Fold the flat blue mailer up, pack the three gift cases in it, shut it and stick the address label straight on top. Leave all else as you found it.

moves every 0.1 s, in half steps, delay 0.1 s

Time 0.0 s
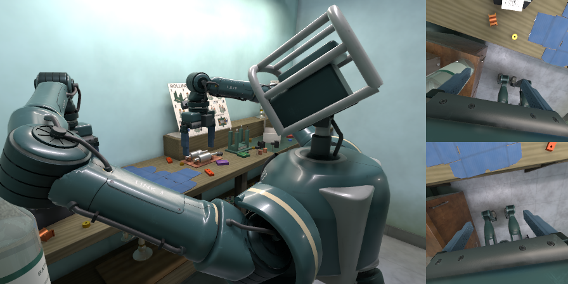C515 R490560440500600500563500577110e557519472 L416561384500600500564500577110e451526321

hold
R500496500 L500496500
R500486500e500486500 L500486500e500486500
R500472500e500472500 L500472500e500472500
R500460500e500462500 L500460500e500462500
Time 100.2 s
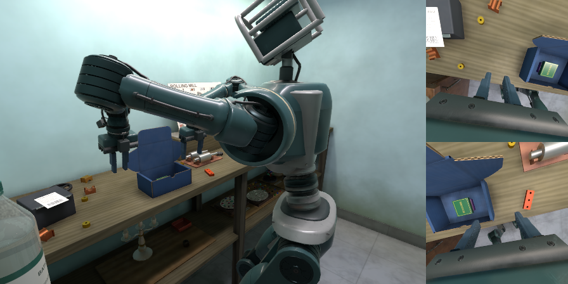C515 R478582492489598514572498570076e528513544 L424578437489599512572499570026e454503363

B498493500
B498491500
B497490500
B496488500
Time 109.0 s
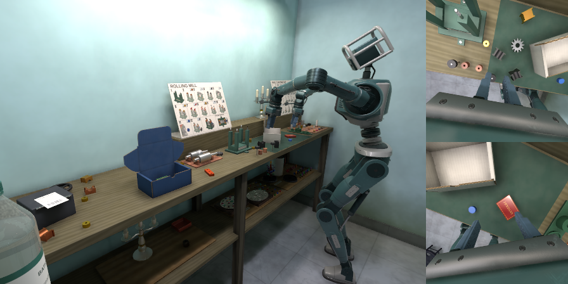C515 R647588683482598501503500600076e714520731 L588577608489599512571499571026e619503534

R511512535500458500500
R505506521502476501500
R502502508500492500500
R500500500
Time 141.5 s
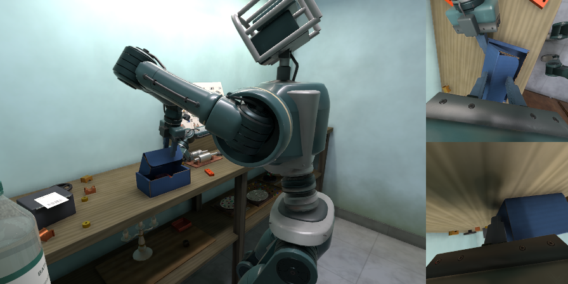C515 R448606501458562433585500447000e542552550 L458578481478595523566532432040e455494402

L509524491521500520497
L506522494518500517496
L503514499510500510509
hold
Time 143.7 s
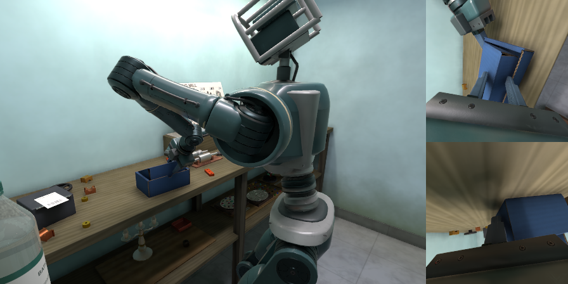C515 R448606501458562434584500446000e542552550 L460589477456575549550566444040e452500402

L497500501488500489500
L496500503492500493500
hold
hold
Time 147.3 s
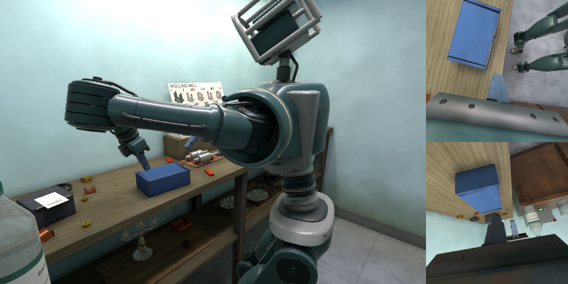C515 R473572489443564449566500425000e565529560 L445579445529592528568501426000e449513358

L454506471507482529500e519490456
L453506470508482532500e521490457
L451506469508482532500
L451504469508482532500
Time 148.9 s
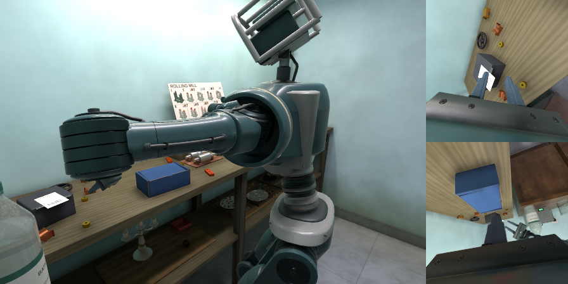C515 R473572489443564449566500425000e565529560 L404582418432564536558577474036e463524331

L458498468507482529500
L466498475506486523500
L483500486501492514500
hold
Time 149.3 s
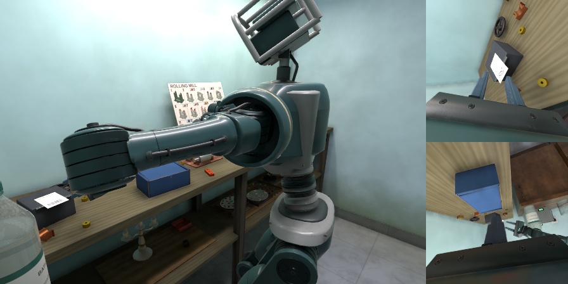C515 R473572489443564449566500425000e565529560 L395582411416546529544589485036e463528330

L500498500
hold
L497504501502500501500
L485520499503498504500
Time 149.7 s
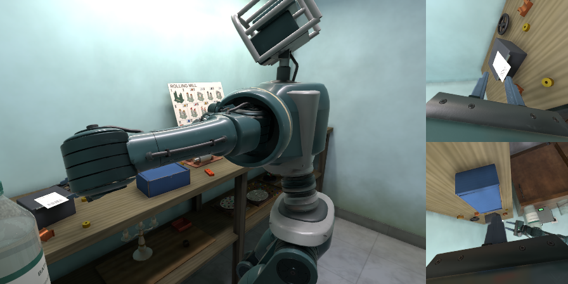C515 R473572489443564449566500425000e565529560 L394582411414544528541590486036e463529330

L471538498502496505500
L465538502e478510529
L465528506501498503500e478506529
L466520509e481506526
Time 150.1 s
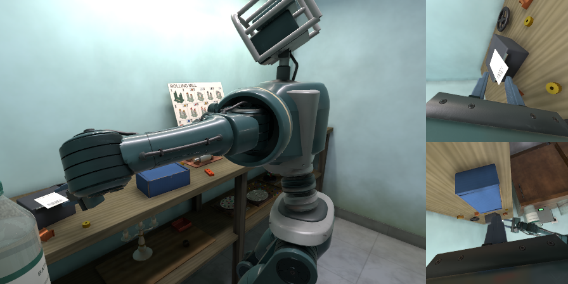C515 R473572489443564449566500425000e565529560 L388588411413541526539591488036e460531334

L468516508e482502525
L481508506e490500515
hold
hold
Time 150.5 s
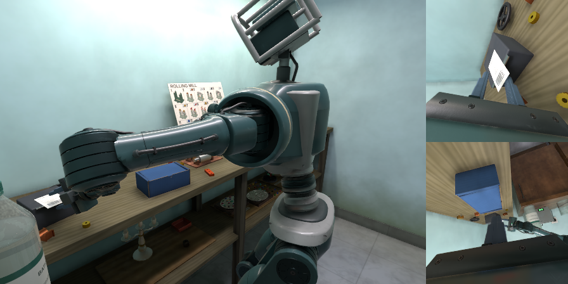C515 R473572489443564449566500425000e565529560 L383591413412541526539591488036e457531339

L501502498500500500464
hold
L500500500
hold
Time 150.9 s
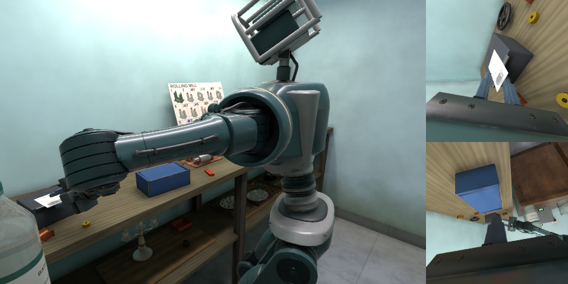C515 R473572489443564449566500425000e565529560 L383591412412541526539591488022e457532339

hold
hold
hold
hold
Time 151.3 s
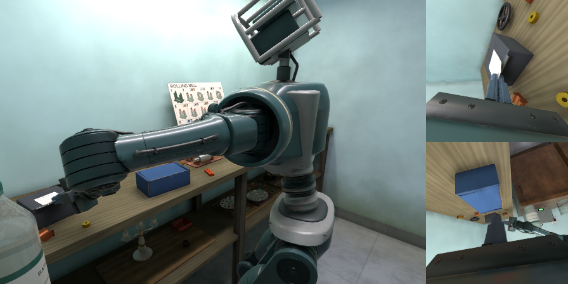C515 R473572489443564449566500425000e565529560 L383591412412540526538592487001e457532339

hold
hold
L505490498
L514478496
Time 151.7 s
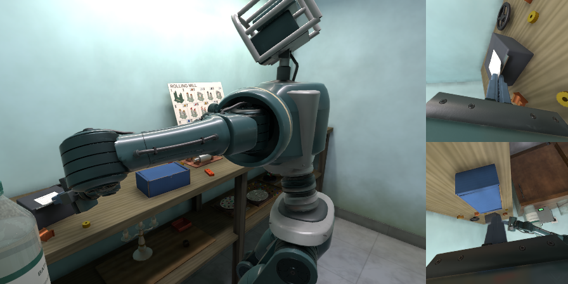C515 R473573489443564449566500425000e565529560 L383591412412540526538591487000e457531338

L519468494
L521462495
L523452494501502498500
L530444496500506500500
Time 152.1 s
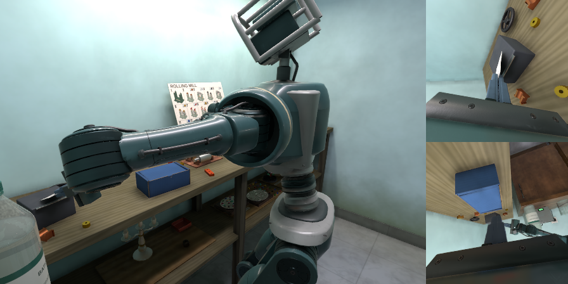C515 R473573489443564449566500425000e565529560 L388582411413541527539591488000e461529333

L531452510500518500500
L529468527500530500500
L523484537500536500500
L521494541500540500500
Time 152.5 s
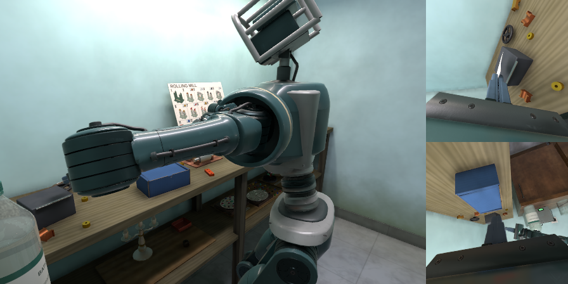C515 R473572489443564449566500425000e565529560 L394574416420541543536591480000e466527327

L520500538500540500500
L522500539500540500500
L522498539500540500500
L522498539500542500500
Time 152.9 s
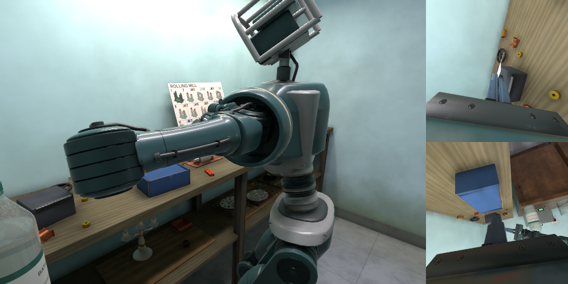C515 R473572489443564449566500425000e565529560 L399574424436541565529591471000e467526326

L520498538500542500500
L523498537500540500500
L524498536500540500500
L524498536500540500500
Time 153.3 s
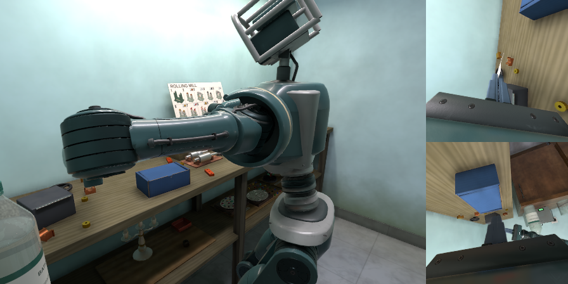C515 R473572489443564449566500425000e565529560 L403574432456541580519591464000e464522329

L524498536500540500500e475480534
L524498536498540499500e476496532
L525500534498540499500e477504531
L525500534500540500500e476512532
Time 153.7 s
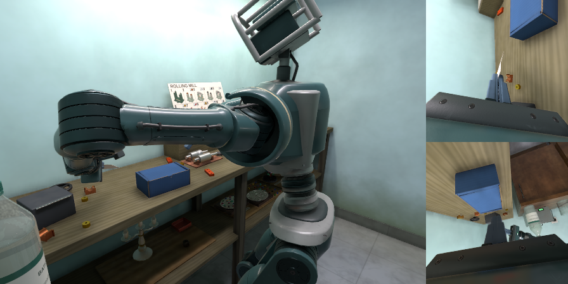C515 R473573489443564449566500425000e565529560 L409573440486541590506591459000e458517338

L525498534500540500500e474518536
L526498532500540500500e477518535
L526498532500540500500e476516540
L526498532501540498500
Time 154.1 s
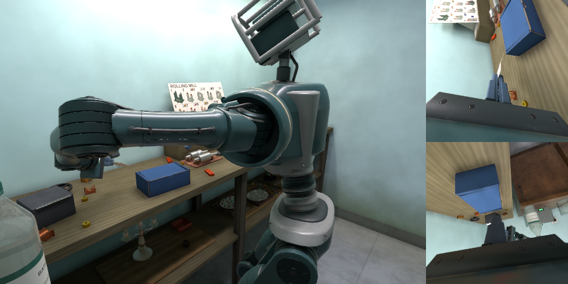C515 R473572489443564449566500425000e565529560 L414573446510541591495591459000e454520344

L524498531501540498500
L527500530500540500500
L535502537500540500500
L546508545500536500500
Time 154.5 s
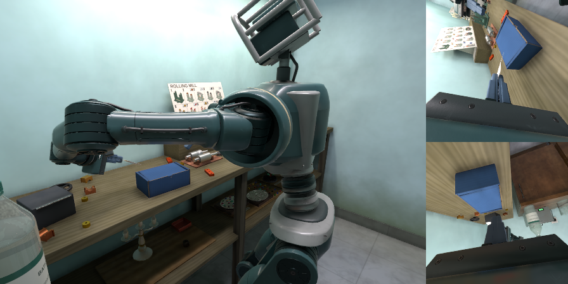C515 R473572489443564449566500425000e565529560 L420573453537541584484591463000e448522356

L560516557500528500500
L574524565500520500500
L578528567500510500500e493502539
L574530565e495502531
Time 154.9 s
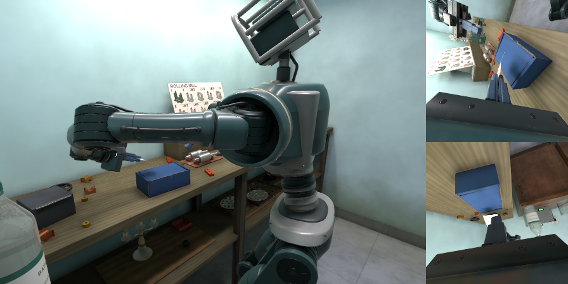C515 R473573489443564449566500425000e565529560 L434577466553541575477591467000e445525368

L562526554
L547520539
L525510520
hold
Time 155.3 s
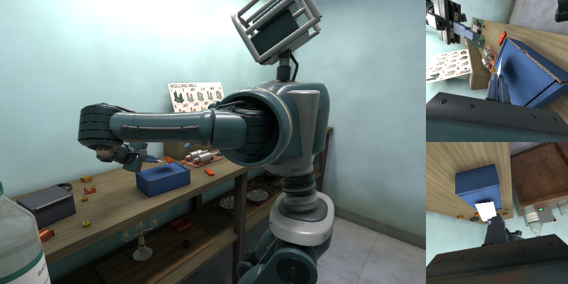C515 R473573489443564449566500425000e565529560 L446582476553541575477591467000e444526374

hold
hold
hold
R491508500509500491500 L497510494500498500500
R481516497518500480500 L493520487501494498500
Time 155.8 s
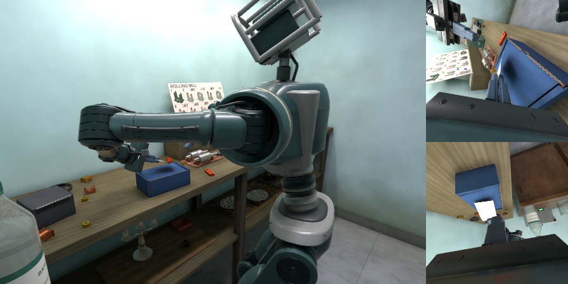C515 R473573489443565450566500425000e565529560 L446582477552541575477591467000e444526374

R478520495522502476500 L494528490
R478520495523502474500 L497530496503498499500
R479520498523502474500e424468473 L502532501503500499500
R477520497523502474500 L502530501504500497500
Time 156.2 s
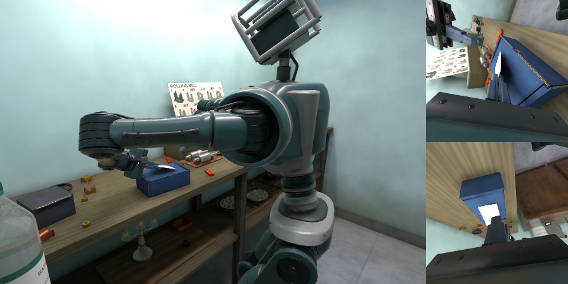C515 R468578488459584464565499424000e547523556 L446589475551539577479592467000e444532373

R477518497523502474500 L500518500
R477520497523502474500 L500506500
R475524496522500476500
R473528495521500477500
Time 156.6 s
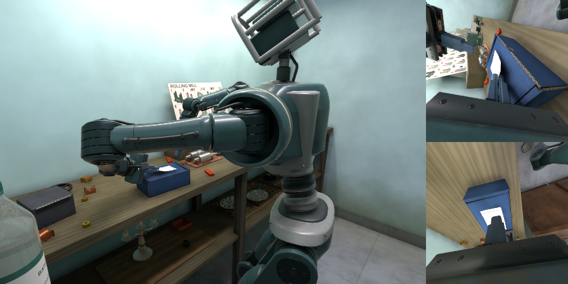C515 R463581487474594478564499424000e535519550 L446591475551538577480593468000e444534373

R470536493517500482500
R471542491511500488500
R479540493507500492500
R488530496504500497500
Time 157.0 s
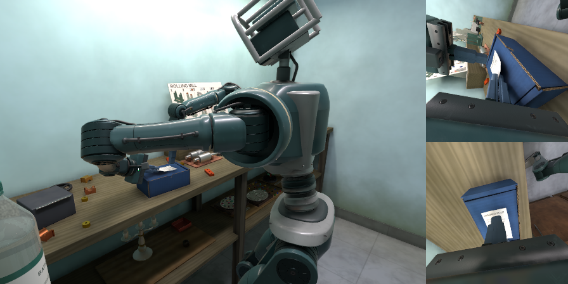C515 R457590485487598488565499424000e522520540 L446592475551538577480593468000e444534373

R496526498
R500522500 L500500500500500500510
R500514500 L500500500500500500509
hold
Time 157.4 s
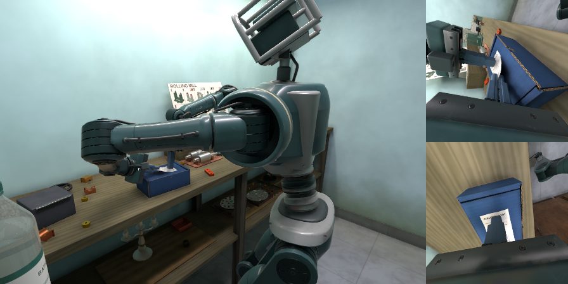C515 R456594485487599489565500424000e519523538 L446591475551538577479593468006e444534373

hold
L496500498
L483492486
L467486473500500500540
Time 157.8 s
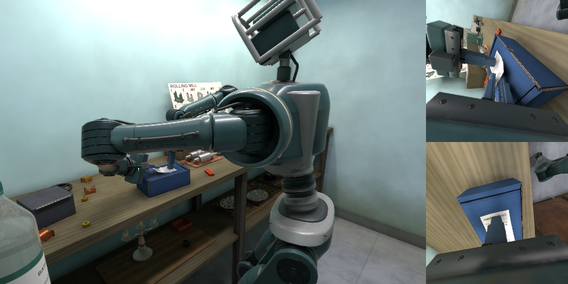C515 R456594485487599489564500424000e519523538 L445591474551538577480593468008e444534373

L459480467500500500540
R500506500 L457476466499500502540
R500494500 L448466458496500503537e501470485
R496482498 L439456449495500502500
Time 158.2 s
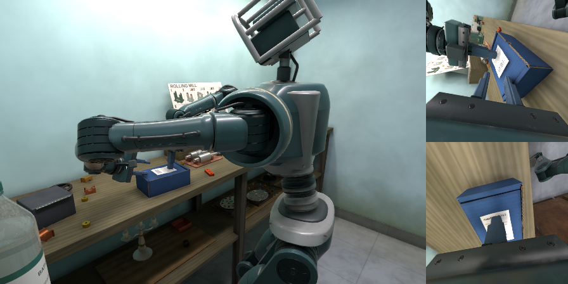C515 R456594485487599489564500424000e519523538 L436586467551539577479592468036e445532370

R486482488 L435448444494500503500
R477492479 L436450443495500504500
R476498478 L444456452496500503500
R478502481 L460468465496500503500
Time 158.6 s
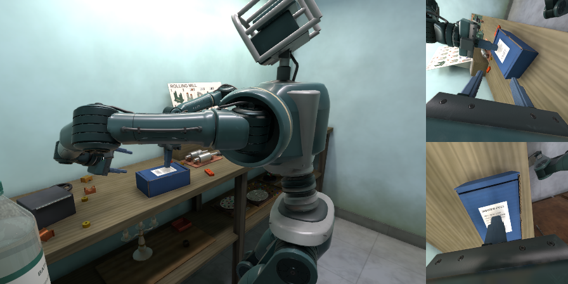C515 R453591482487599489565500424000e517522535 L422576455550543576477590464059e445525366

R487514491 L480484482
R496522498
R500506500 L499500502
R498482499
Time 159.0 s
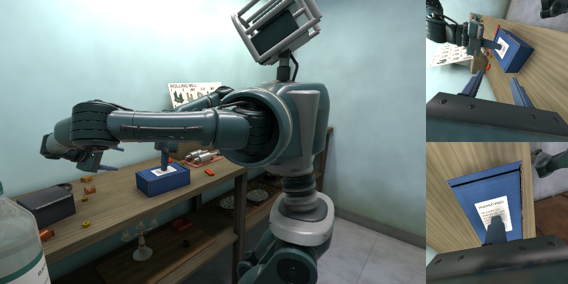C515 R450594480487599489565500424000e514523533 L418572452549544575476590463059e446523365

R486482488 L500500500
R475492480
R474500477
R476502480
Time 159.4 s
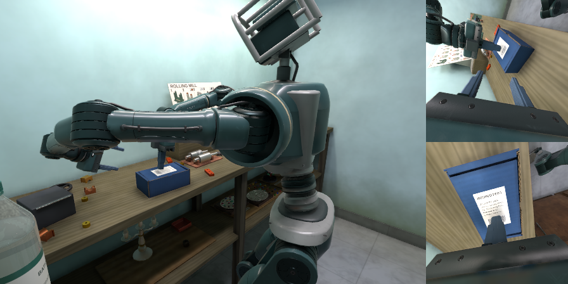C515 R447591477487599489564500424000e512523530 L418572452549544575476590463059e446523365

R486514488
R497522496
R502498501
R507464504499500502540
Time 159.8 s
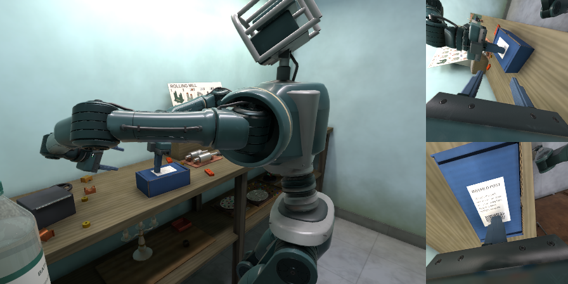C515 R445594475487599489565500424000e510525526 L418572452549544575476590463059e446523365

R525454509498500504540
R549458515495500504540e539466546
R566460522494502506540
R575462525493500508540
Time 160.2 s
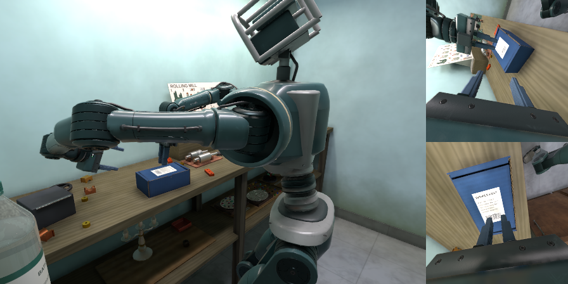C515 R452585478484598487564500423023e515519532 L418572452549544575476590463059e446523365

R580464525493500508533
R580464525492500507500
R578464524492500507500
R572466523494500506500
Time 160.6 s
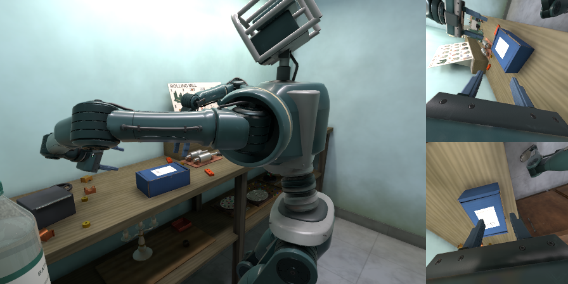C515 R469576483478596482564500423059e530515546 L418572452549544575476590463059e446523365

R560474519495500504500
R543480514495500504500
R523490508
hold
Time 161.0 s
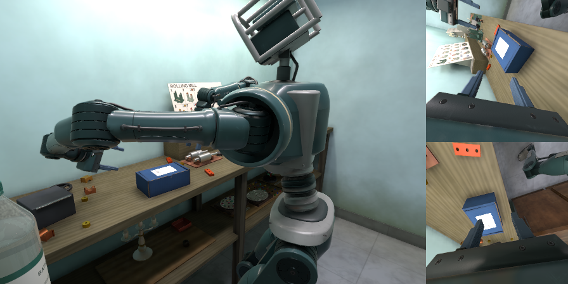C515 R481571486473594478564501423060e545514554 L418572452549544575476590463059e446523365

hold
hold
R477514497502500496460
R452528492504500493460
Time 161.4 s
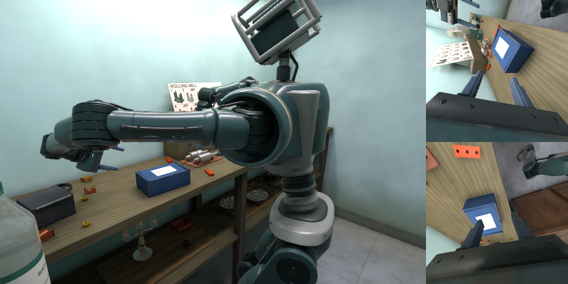C515 R479572486474594479564500423060e544514553 L419572452549544575476590463059e446523365

R432538491507500490460
R426540490509500491460
R423542486508500493460e426512451
R424542482507500492466e429512446
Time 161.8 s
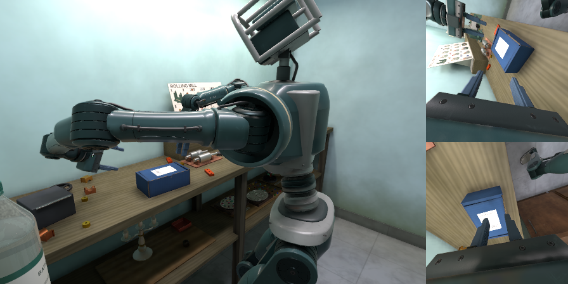C515 R466580484481597484564500423029e532516547 L418572452549544575476590463059e446523365

R429538475506500494500
R436532472505500496500
R443528471505500496500
R452526474504500497500
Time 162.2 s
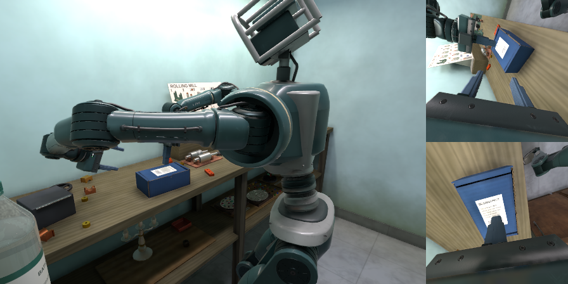C515 R451588479486598487564499423000e517520535 L418572452549544575476590463059e446524365

R469526481503500499500
R482524491
R491524495
R496524495
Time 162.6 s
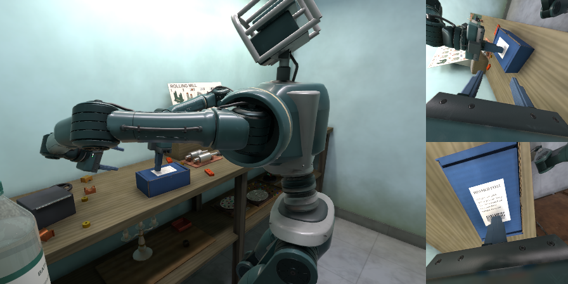C515 R445593476487599489564500423000e510523527 L418572452549544575476590463059e446524365

hold
R498514499
hold
hold
R500490500
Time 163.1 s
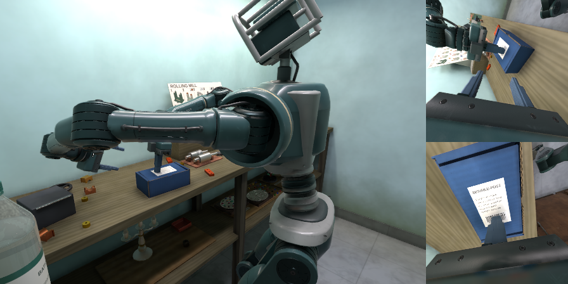C515 R445594476487599489564500423000e510524526 L419572452549544575476590463059e446524365

R506466501500500500540
R528450511496500503540
R553452520494500506540
R573460528493500508540
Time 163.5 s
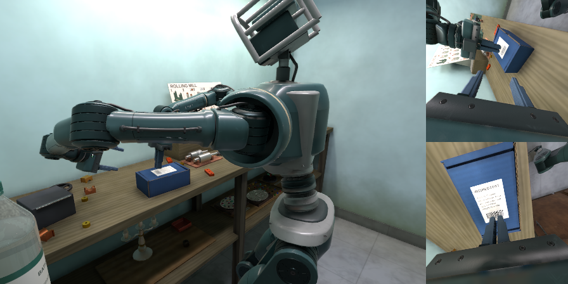C515 R447588476486598489564500423009e512521529 L418573452549544575476590463059e446524365

R581462530493500508540
R586462530493500508533
R588464531492500507500
R587466533492500507500e592486557
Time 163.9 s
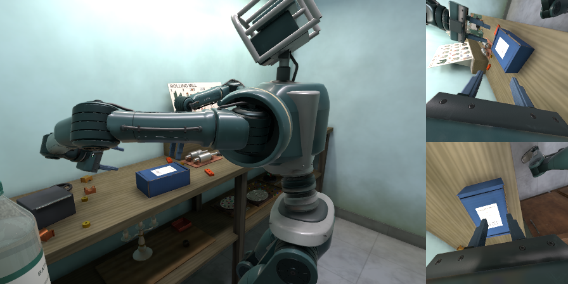C515 R464579482480597484564501423045e528516544 L418572452549544575476590463059e446524365

R581468530494500506500e589484546
R567472523495500504500
R550480518496500503500
R527490510
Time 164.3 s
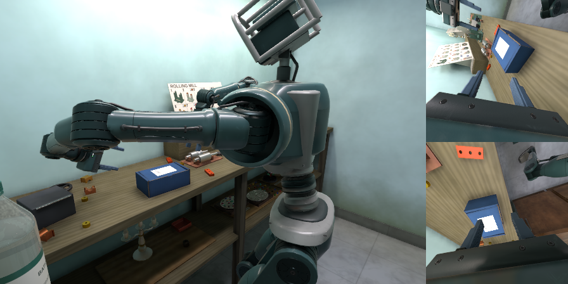C515 R481572488474594479564501423060e547514554 L418572452549544575476590463059e446523365

hold
R500500500
hold
hold
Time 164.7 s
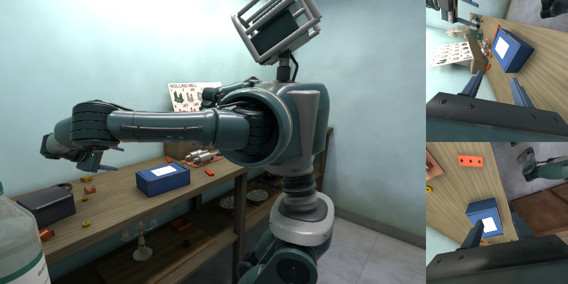C515 R485571490474594479564500423060e551514556 L418572452549544575476590463059e446523365

hold
hold
hold
hold
